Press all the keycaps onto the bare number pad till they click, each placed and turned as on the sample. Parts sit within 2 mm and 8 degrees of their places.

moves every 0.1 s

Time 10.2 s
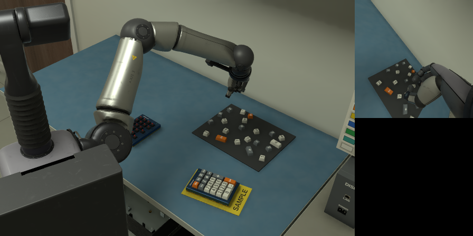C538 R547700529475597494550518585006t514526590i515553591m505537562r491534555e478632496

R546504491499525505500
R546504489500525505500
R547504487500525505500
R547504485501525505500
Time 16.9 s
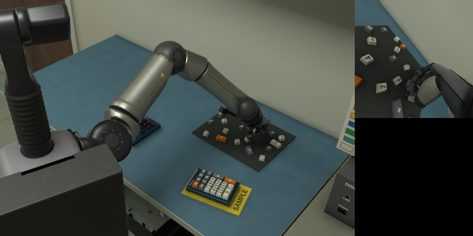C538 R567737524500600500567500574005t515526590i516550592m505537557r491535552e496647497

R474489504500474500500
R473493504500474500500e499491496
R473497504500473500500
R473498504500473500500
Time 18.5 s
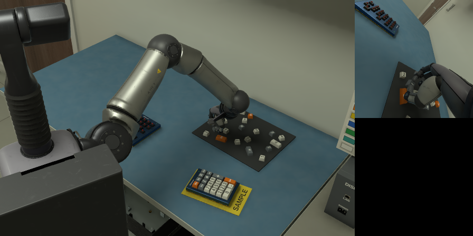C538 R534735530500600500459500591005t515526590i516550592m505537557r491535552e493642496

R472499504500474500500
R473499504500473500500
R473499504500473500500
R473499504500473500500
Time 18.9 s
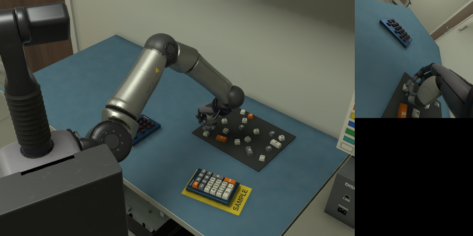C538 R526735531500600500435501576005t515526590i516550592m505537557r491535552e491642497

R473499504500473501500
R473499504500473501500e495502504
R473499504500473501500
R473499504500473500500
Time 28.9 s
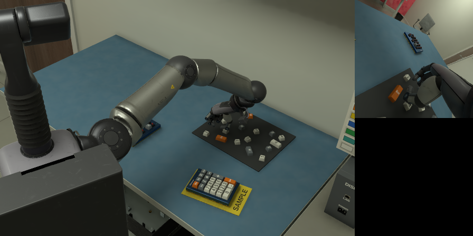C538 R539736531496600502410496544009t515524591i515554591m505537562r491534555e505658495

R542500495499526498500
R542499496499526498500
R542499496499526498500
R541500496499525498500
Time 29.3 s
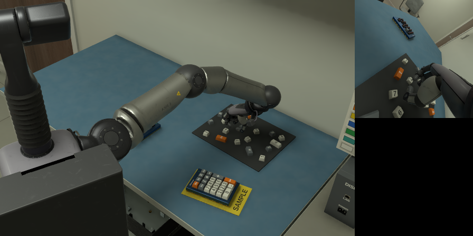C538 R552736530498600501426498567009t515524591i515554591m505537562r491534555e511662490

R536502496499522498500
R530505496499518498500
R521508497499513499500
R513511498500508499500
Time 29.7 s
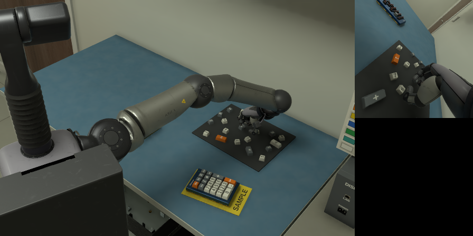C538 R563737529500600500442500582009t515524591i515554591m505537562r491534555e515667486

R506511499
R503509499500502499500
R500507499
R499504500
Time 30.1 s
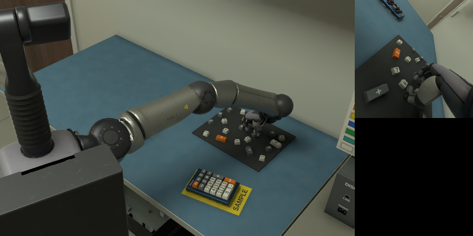C538 R565740529500600500445500584009t515524591i515554591m505537562r491534555e517670484

hold
hold
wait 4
R497499500
hold
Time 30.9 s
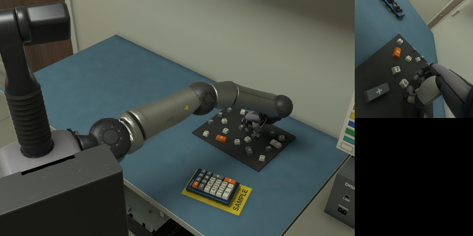C538 R565741529500600500445500584009t515524591i515554591m505537562r491534555e517671484

hold
hold
hold
R496504497
R493509496
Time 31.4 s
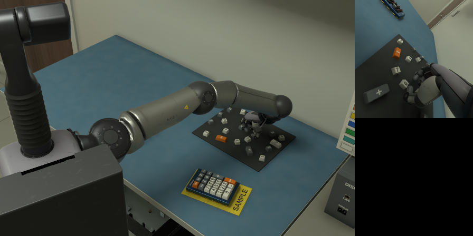C538 R565741529500600500445500584009t515524591i515554591m505537562r491534555e517670485

R493512496
R495511497
R497507498
hold
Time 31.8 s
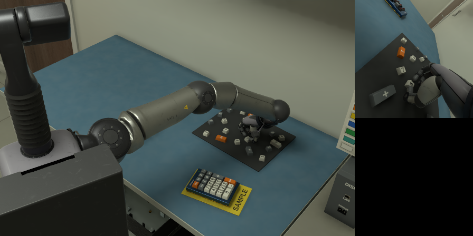C538 R563745529500600500445500584009t515524591i515554591m505537562r491534555e516670485

hold
Rt500503500i500496500
Rt500504500i500495500
hold
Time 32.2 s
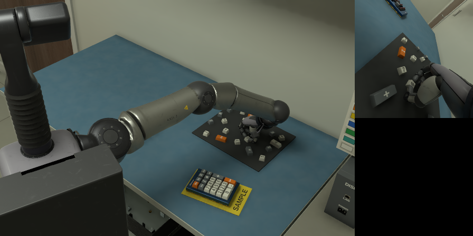C538 R563746529500600500445500584006t515526591i515552592m505537562r491534555e516670485

Rt500503500i501495500
Rt500500499i500498499
Rm500500498r500500498
Rt500502498i500496498m500500497
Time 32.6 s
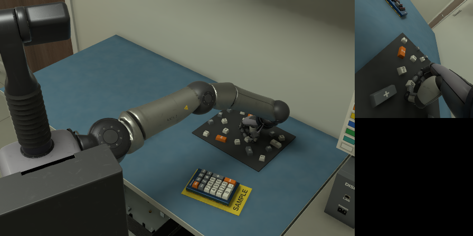C538 R563745529500600500445500584005t515526591i515550592m505537561r491534554e516670485

R499496499r500500497
R498492499500501500500t500503499m500500497
R496486500500502500500i500497499r500501498
R493481501500504500500
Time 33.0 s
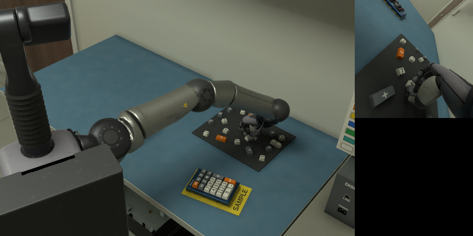C538 R563743528500600500446500584005t514526591i515550592m506537558r491534552e516669486

R488478501500508500500
R483476501500513500500e478464517
R477479501500519500500
R473482501500523500500
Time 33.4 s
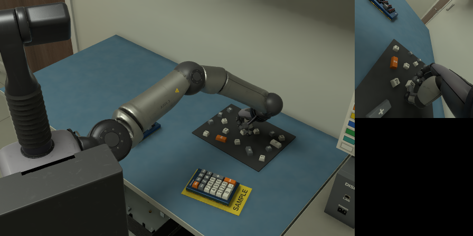C538 R558737529500600500459500591005t514526591i515550592m506537557r491535551e509659491

R470488501500526500500
R469493501500527500500
R468497501500527500500
R468499502500527500500
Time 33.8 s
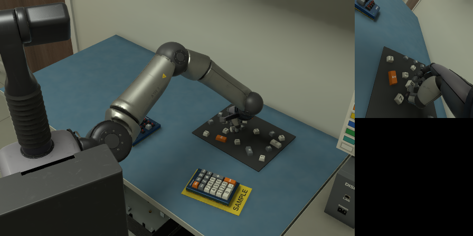C538 R549735530500600501486499599005t514526591i515550592m506537557r491535551e498647495

R467499502499527500500
R467499502499527500500
R467499501499527500500e469477503
R468499501500527500500
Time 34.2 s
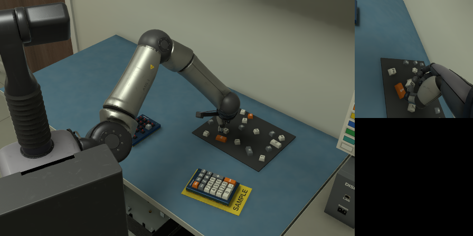C538 R539735530500600500516500599005t514526591i515550592m506537557r491535551e487640497

R468500501500527500500
R468500501500526500500
R468500501499526500500
R468499501499527500500
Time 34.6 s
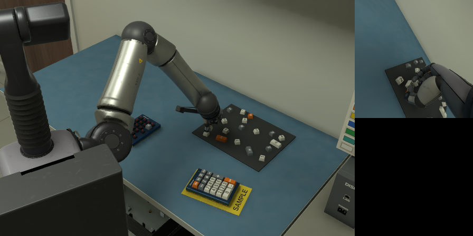C538 R529735531500600500543500590005t514526591i515550592m506537557r491535551e477634498

R468499501499527500500
R467499501500527500500
R468500501500527500500
R468500501500527500500
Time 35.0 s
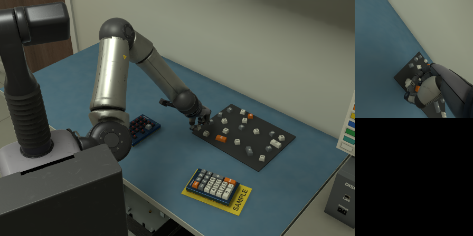C538 R519735531500600500568500574005t514526591i515550592m506537557r491535551e463633499

R468500501500527500500
R468499502500527500500
R468499502500527500500
R468499502500527500500
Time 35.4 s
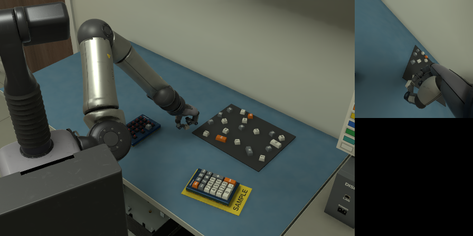C538 R510735532500600500586500551005t514526591i515550592m506537557r491535551e450633499

R468500501500527500500
R468500501500527500500
R468499502500527500500
R468499502500527500500
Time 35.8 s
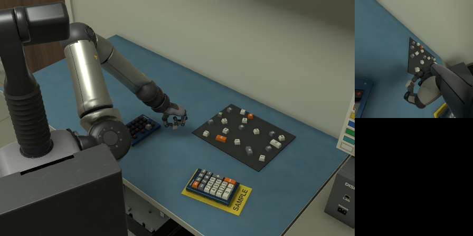C538 R500735533500600500597500524005t514526591i515550592m506537557r491535551e439635496

R468499502499527500500
R468499501500527500500
R468499502500526500500e483507496
R468500501500527500500e486507497
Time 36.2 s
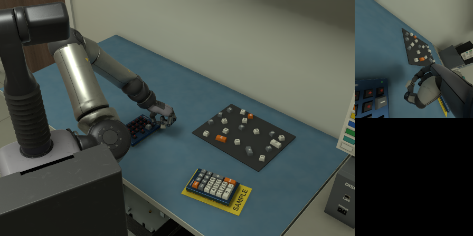C538 R490735533500600500600500495005t514526591i515550592m506537557r491535551e431637495

R468499502500527500500
R468499502500527500500
R468499502500527500500
R468499501500527500500
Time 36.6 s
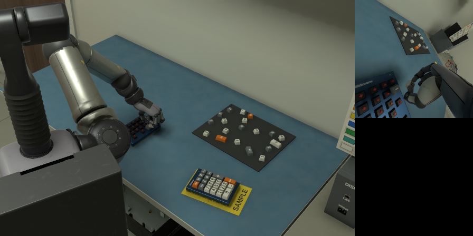C538 R481735534500600500594500466005t514526591i515550592m506537557r491535551e428640494

R468499501500527500500
R469499501500526500500
R472499501499523500500
R477500501500519501500
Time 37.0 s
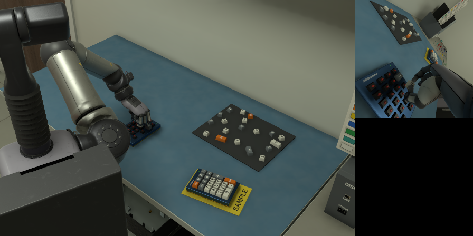C538 R471735534500600500582500442005t514526591i515550592m506537557r491535551e425643495

R484502500500513501500
R490505500500509500500
R495505500
R497505500
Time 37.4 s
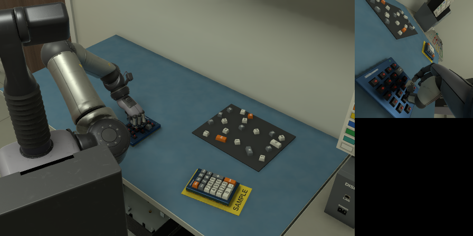C538 R468736535500600500575500434005t514526591i515550592m506537557r491535551e425645496

R499504499
hold
hold
hold
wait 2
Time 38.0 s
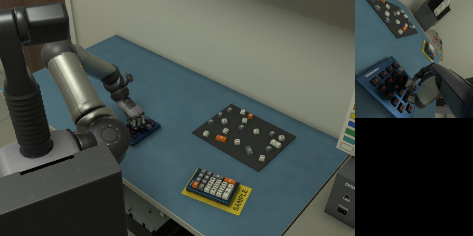C538 R468737534500600500575500434005t514526591i515550592m506537557r491535551e425646496

hold
R500499499
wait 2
R501501499500501500500t501502499
R501503499i500498499
R501506499m500500501
R501508499r500500501
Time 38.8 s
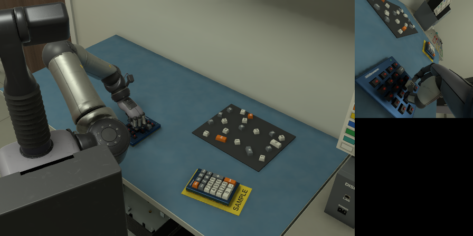C538 R469738534500600500575500434005t515526591i515550592m506537558r491535551e426647497

R500508499
R500507499t500501500i500499499
R499504499r500500499
R499502499t500499500i500501500r500500499
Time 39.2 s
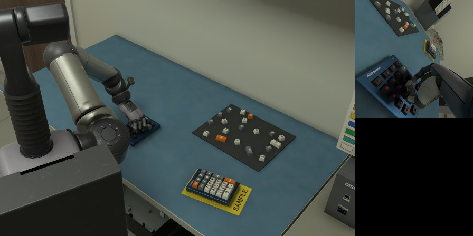C538 R469741535500600500575500434005t515525591i515549591m506537558r491535552e426648498

Rt500498500i500503501
Rt500497500i500504500
hold
hold
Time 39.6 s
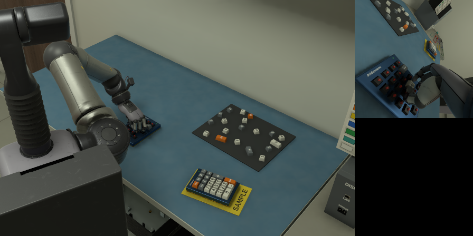C538 R469741534500600500575500434009t515523591i515553592m506537558r491535551e426648498

R498495498
R497491497
R497490497i499501501r500500501
R498493497t500502500m500500502r500499502
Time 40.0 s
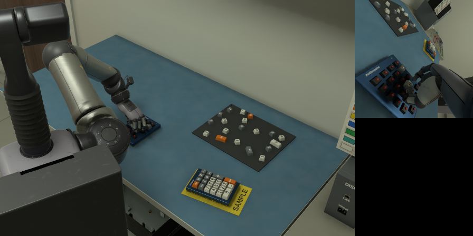C538 R468739534500600500575500434010t515522591i515554592m506537558r491535551e425647497

Ri500501500m500500503r500499503
Rm500500503
Rr500500502
Rm500500501
R501499498
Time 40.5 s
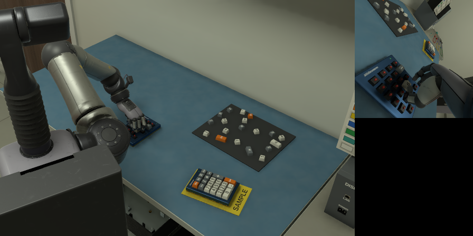C538 R468739534500600500575500434009t515524591i515555592m506537562r491534555e425647496

R505499496495501495500
R509499494491501490500
R508502495491500490500
R505506497494500493500
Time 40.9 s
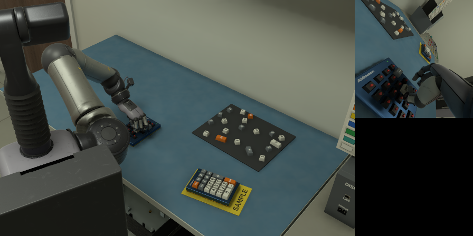C538 R471739532508599492574488434009t515524591i515555592m506537562r491534555e424650497

R501510499
R500513499
R500513498t500500501
hold
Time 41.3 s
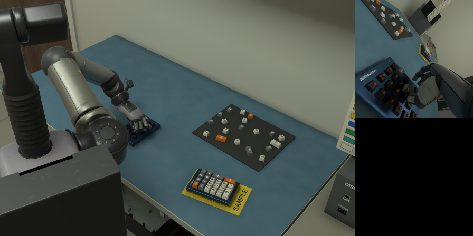C538 R470741533510599492574487434007t515526588i515555592m506537562r491534555e424653498

Rt500499502
R501509497t500498503
Rt500497504
Rt500496505
R502506497t500496506
R502498497t500495506
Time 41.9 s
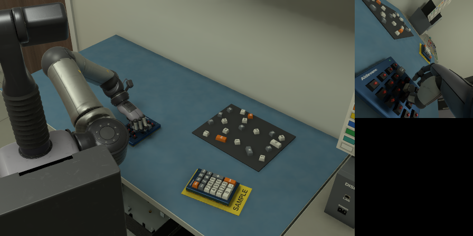C538 R470741533510599492574487434007t515527587i515555592m506537562r491534555e424653498

R504489497499499500500t500495507
R513485497499497500500
R526484497500494500500t500496505
R544487496501490501500t500500501e516484503
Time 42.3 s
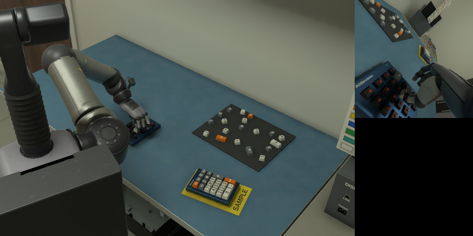C538 R474738532510599491575487436012t514522594i515555592m506537562r491534555e424650498

R560492495501487501500t500502497e524486508
R570496495502485502500t500503496
R575499494501483502500
R576499494502483502500t500501499
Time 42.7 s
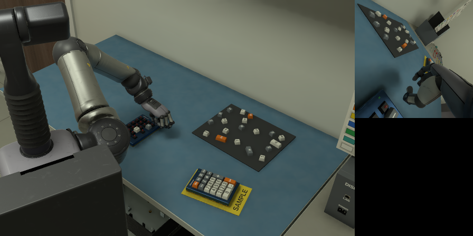C538 R493736532509599494584489447009t515524591i515555592m506537562r491534555e433646501

R576499494501482502500
R577499494502483501500
R577499495502482501500
R577499495502483502500
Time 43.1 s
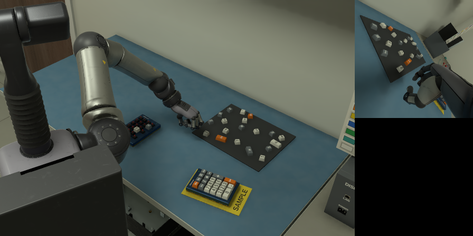C538 R517736531507600497593492463009t515524591i515555592m506537562r491534555e446645505

R577499495501482502500
R577499494501483502500
R577499495501482502500
R578499495501482502500
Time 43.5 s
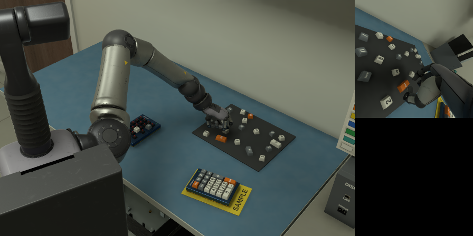C538 R541736530505600499598495481009t515524591i515555592m506537562r491534555e466644506

R578498495501482502500
R578499495501483502500
R578499495501483501500
R578502495501483501500
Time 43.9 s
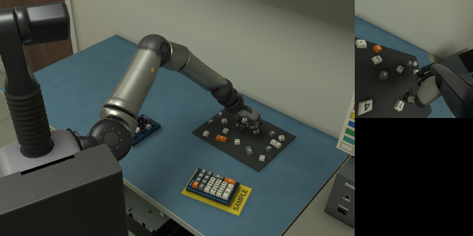C538 R565736529502600500600498500009t515524591i515555592m506537562r491534555e489645500

R576505495501483501500e577528455
R567509495500485501500
R555511495500487501500
R538512496
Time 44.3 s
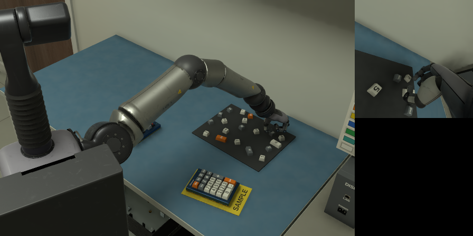C538 R587738528500600500599500517009t515524591i515555592m506537562r491534555e511654487

R524510498501494500500
R512507499
hold
R502501500
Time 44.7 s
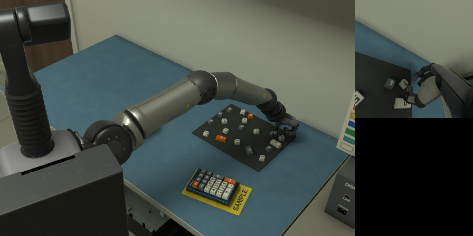C538 R593741528500600500598500522009t515524591i515555592m506537562r491534555e516661483

hold
hold
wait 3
R498499499
hold
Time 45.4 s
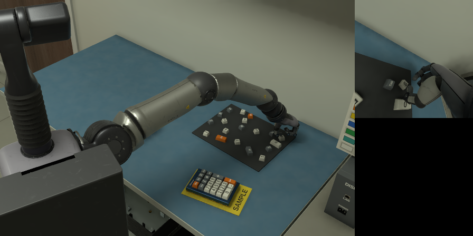C538 R594741528500600501598500522009t515524591i515555592m506537562r491534555e517662483

R498499500
hold
hold
hold
R497504503499501500500
